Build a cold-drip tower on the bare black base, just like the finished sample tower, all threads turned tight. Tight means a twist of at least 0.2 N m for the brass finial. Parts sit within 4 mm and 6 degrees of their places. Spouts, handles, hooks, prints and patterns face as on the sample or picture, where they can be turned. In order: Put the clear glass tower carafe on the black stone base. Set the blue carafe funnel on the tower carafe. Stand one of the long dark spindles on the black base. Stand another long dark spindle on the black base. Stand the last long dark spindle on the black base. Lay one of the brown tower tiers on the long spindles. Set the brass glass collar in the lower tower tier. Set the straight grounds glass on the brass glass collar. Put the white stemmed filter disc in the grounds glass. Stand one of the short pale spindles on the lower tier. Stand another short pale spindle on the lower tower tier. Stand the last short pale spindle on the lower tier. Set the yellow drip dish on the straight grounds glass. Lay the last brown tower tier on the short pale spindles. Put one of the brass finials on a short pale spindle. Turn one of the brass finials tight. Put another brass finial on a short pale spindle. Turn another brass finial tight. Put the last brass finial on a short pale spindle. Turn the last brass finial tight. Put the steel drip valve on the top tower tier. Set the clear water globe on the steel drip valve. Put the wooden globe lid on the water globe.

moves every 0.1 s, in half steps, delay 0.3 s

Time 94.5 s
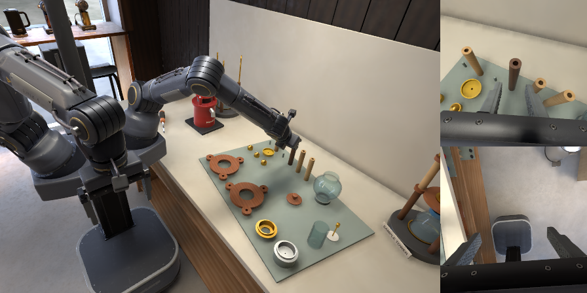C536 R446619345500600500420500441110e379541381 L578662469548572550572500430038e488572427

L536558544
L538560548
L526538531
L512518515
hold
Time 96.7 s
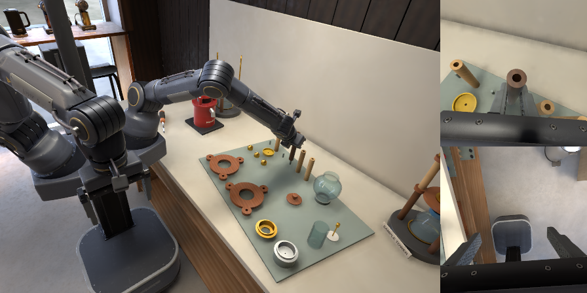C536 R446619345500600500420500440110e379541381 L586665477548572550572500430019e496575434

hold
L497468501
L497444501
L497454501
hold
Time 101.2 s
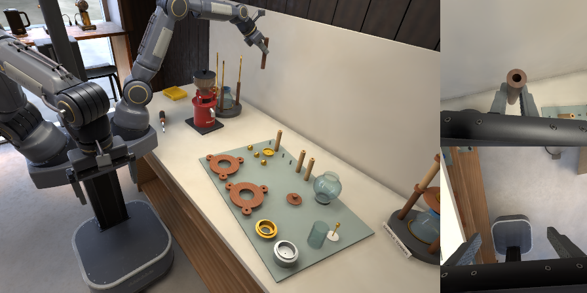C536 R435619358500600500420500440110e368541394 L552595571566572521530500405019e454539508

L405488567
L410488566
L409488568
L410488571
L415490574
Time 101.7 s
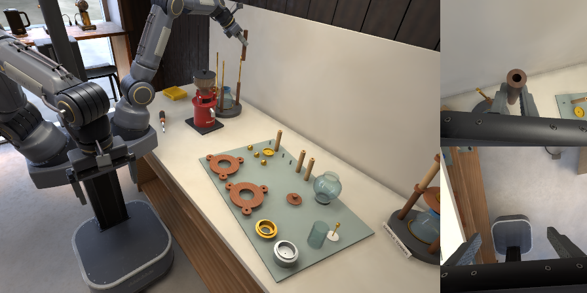C536 R435619358500600500420500440110e368541394 L529592589567572519528500404019e452538511

L419490579
L425494585
L433498583
L457500553
L483498520
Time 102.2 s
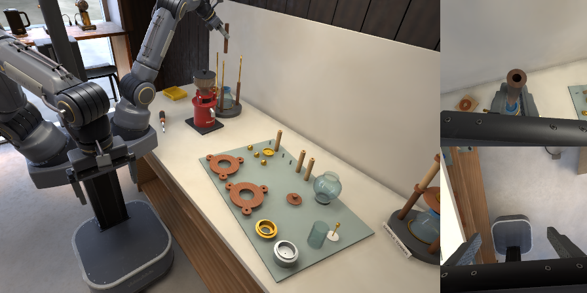C536 R435619358500600500420500440110e368541394 L507589608566572519527500404019e455545522

hold
L499498497
hold
hold
L498512499
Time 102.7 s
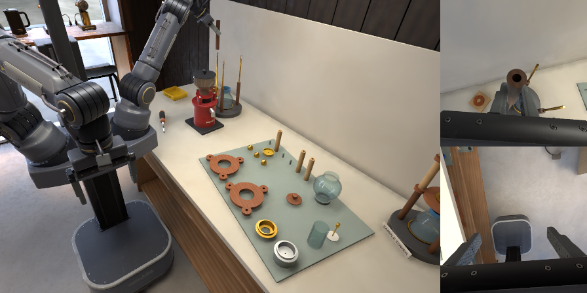C536 R435619358500600500420500440110e368541394 L500589617567572519528500404019e455548528

L499524497
L499528497
L497524501
L497514501
hold
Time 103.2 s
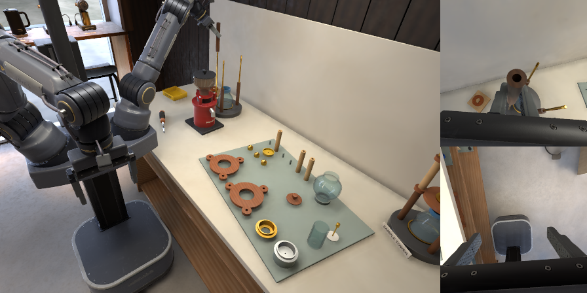C536 R435619358500600500420500440110e368541394 L500594617567572519528500404019e456548528

hold
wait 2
L497514501
L497528501
L498524499
hold
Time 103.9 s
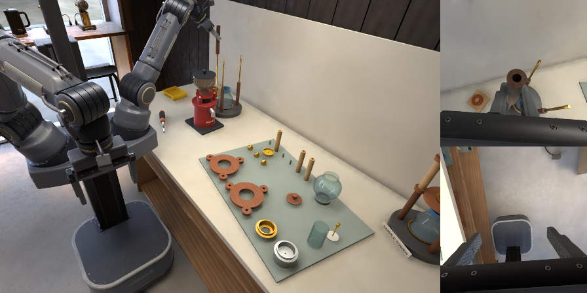C536 R435619358500600500420500440110e368541394 L500596617566572519528500404019e456549528

hold
hold
hold
hold
L497526501
L497554501
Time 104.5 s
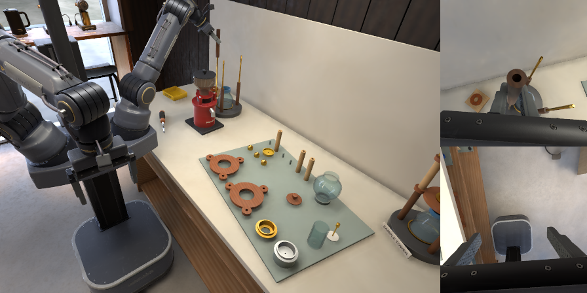C536 R435619358500600500420500440110e368541394 L500600617566572519528500404019e457549529

L498568499501500498500
L496568500
L496566500
L496566500
L497566501
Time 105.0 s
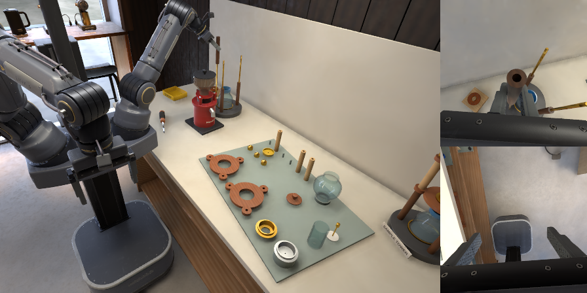C536 R435619358500600500420500440110e368541394 L500613617567572519528500404019e458551530

L497568501
L497566501
L497566501
L496566500
L496566500
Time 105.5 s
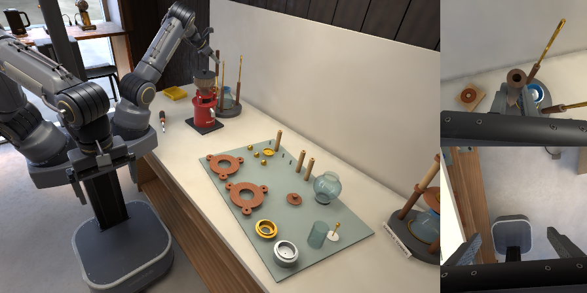C536 R435619358500600500420500440110e368541394 L500631617567572519528500404019e460556535

L497564501
L497564501
L497566501
L497566501
L497566501
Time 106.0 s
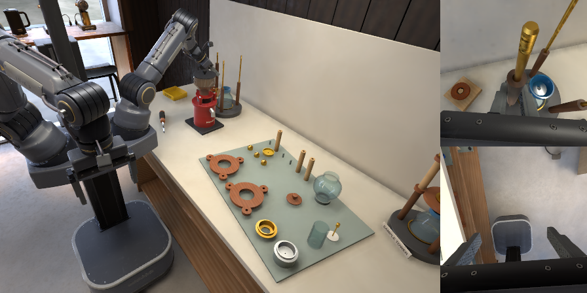C536 R435619358500600500420500440110e368541394 L500649617567572519528500404019e463564541

L496562500
L497552501
L497540501
L497522501
hold
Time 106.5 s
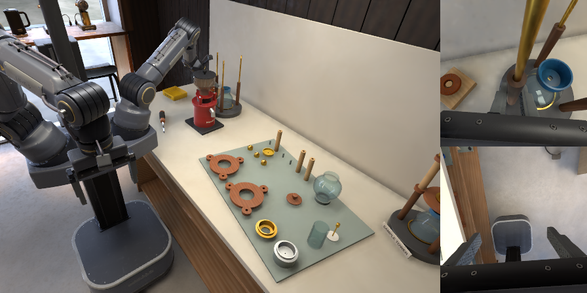C536 R435619358500600500420500440110e368541394 L500666617567572519528500404019e464573547

hold
hold
L497498501500500500513
hold
hold
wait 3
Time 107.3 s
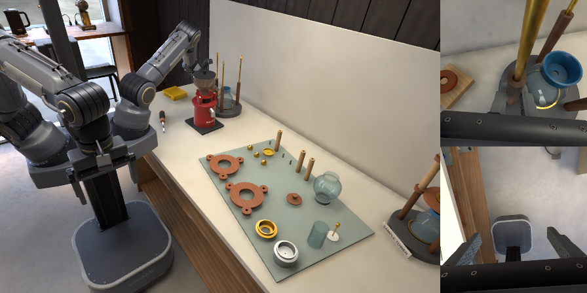C536 R435619358500600500420500440110e368541394 L500669617567572520528500404022e464574548

L487486494
L467460488
L462430490498494503500
L474404493496486510500
L491390492494482513500
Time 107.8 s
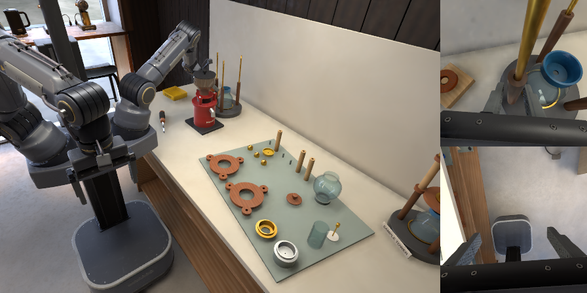C536 R435619358500600500420500440110e368541394 L498667617567572519528500404032e463571546

L496386488494478513500
L496386483494478513500
L499388476494478513500
L504390464493478515500
L504398453491478513500
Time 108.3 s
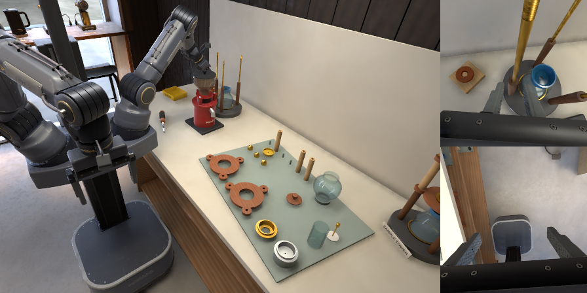C536 R435619358500600500420500440110e368541394 L494641614557578526541500409032e461553530

L505406439492478512500
L507420426491478511500
L511434412490478512500
L513452402490478512500
L516470394488478511522
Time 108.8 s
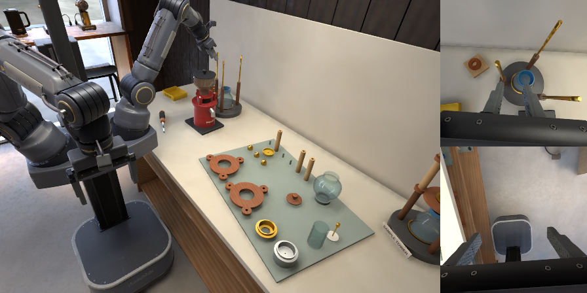C536 R435619358500600500420500440110e368541394 L495614602542586531559501419032e452538510

L516486389489478510500
L514500388489478510500
L515510384489478510500
L515520384488476511500
L515528387486476510500
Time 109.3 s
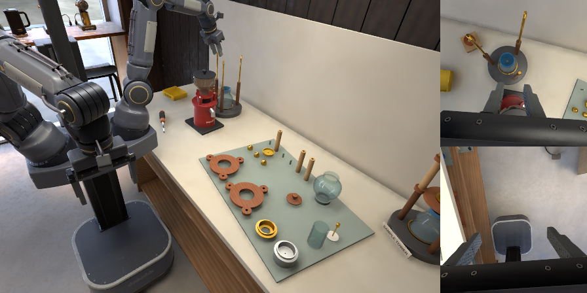C536 R435619358500600500420500440110e368541394 L500605574527592529573500432041e432531501

L516534394486478508500
L517538392486478508500
L515542391486478508500
L515546391487476506500
L516546396488478504500
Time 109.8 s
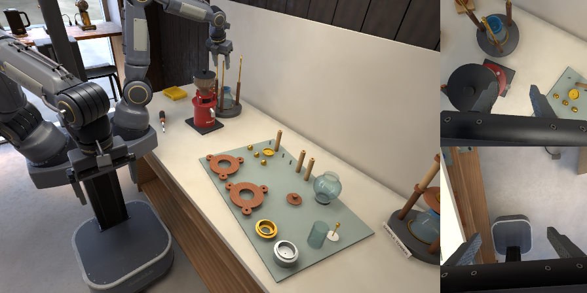C536 R435619358500600500420500440110e368541394 L505612545514596523586500448054e429530501

L516548394488482504500
L516548396491488504500
L516550396494494501500
L518552398
L517554402
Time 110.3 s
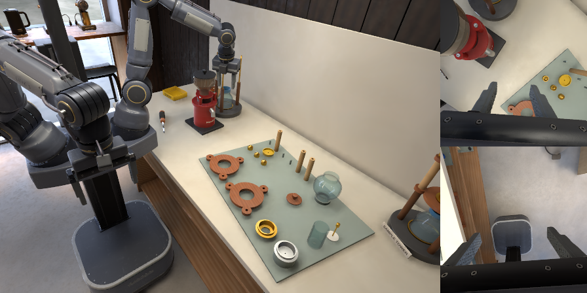C536 R435619358500600500420500440110e368541394 L510624516505599515594501465054e438532504

L518556405
L516560404
L517564406e579536491
L515568413e582542486
L516576420
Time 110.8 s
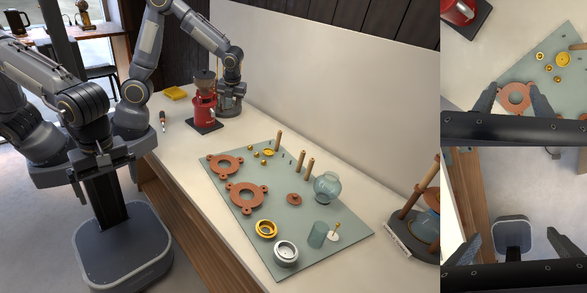C536 R435619358500600500420500440110e368541394 L515639490504599514594501466054e454537503

L513584423
L508590439
L506598454
L503580473
L500540488
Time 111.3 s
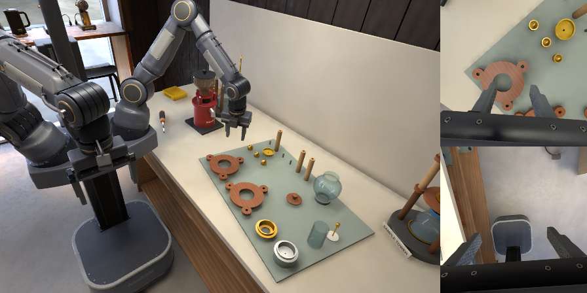C536 R435619358500600500420500440110e368541394 L520660467504599513594501466054e476550496

hold
L496496502
hold
L497520501
L497560501e534540488
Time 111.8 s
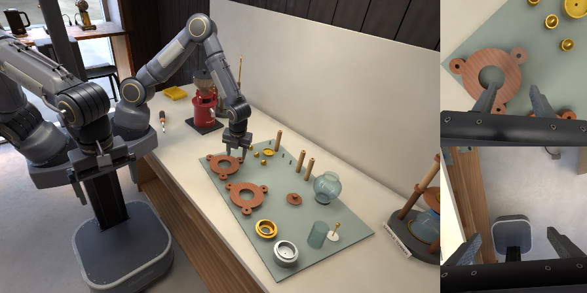C536 R435619358500600500420500440110e368541394 L521673462504599513594500466054e482556492

L497580501e542552482
L497568501e535544482
L496540500e520528487
L497514501
L497502501
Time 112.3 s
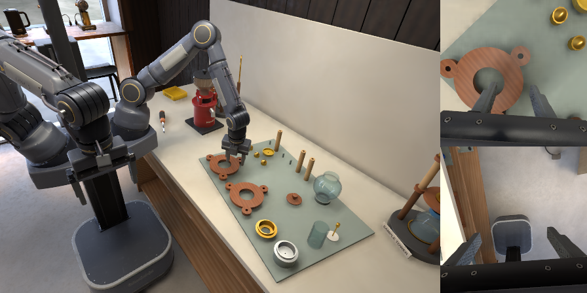C536 R435619358500600500420500440110e368541394 L521686462504599513594501466054e489565489

hold
L497498501500500500460
L497496501500500500460
L497496501500500500460
L497498501500500500460
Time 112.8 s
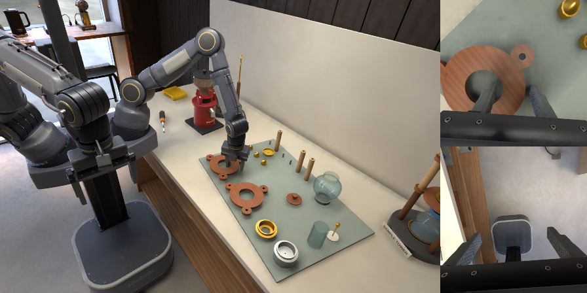C536 R435619358500600500420500440110e368541394 L520690462504599513594500466054e490566488

L497498501500500500462
hold
L497482501
L497456501
L498448499
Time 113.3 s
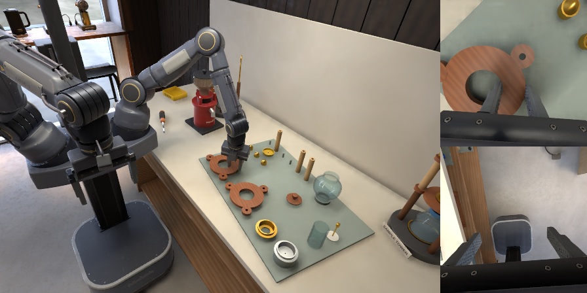C536 R435619358500600500420500440110e368541394 L520689462504599513594500466037e490566488

L497470501
hold
L497498501
hold
L498472503
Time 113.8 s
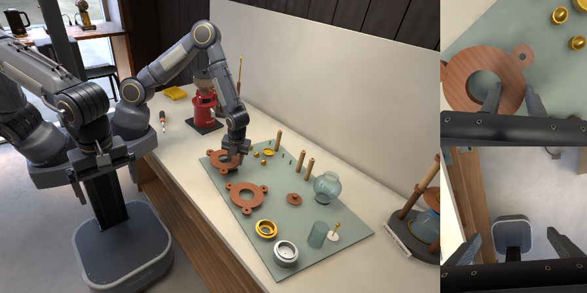C536 R435619358500600500420500440110e368541394 L520682462504599513594500466037e486561490

L502430508
L508398517
L511392528
L516394539e448456538
L518400550e450462537
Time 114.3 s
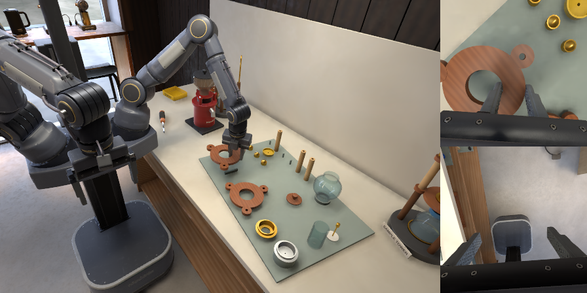C536 R435619358500600500420500440110e368541394 L521670464504599513594500466037e480554494

L523406560
L524414567
L525418575
L525424580
L523430586501502498500
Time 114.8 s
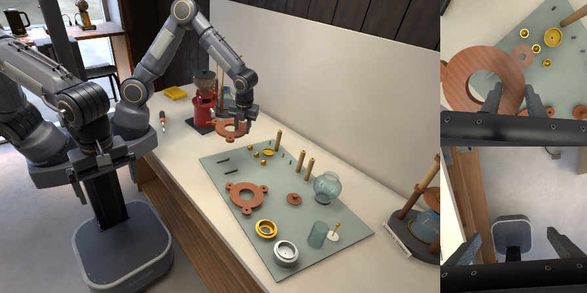C536 R435619358500600500420500440110e368541394 L527645478504599513594500466037e466544502

L520436591
L518440595500504500500
L514444597500504500500
L509448601502506501500
L502452601502506501500
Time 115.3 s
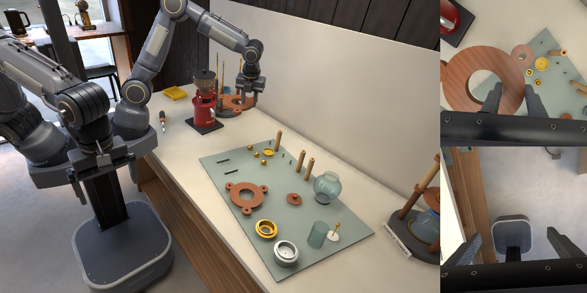C536 R435619358500600500420500440110e368541394 L533627500505599513594500465037e458540506

L495456604500506500500
L490458605
L483462605501504498500
L476464605501506498500
L469466604500506500500
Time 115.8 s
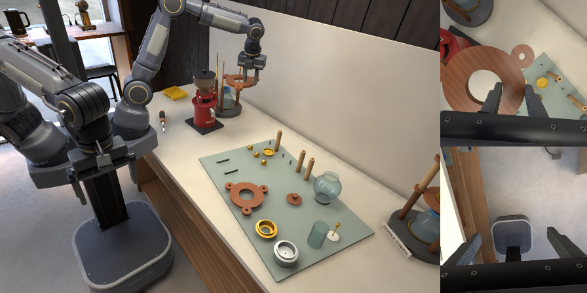C536 R435619358500600500420500440110e368541394 L534615527505599512592500460037e456539508

L467466604502506501500
L464470601502506501500
L461472603e501510524
L461474603500504500500
L461478606500506500500
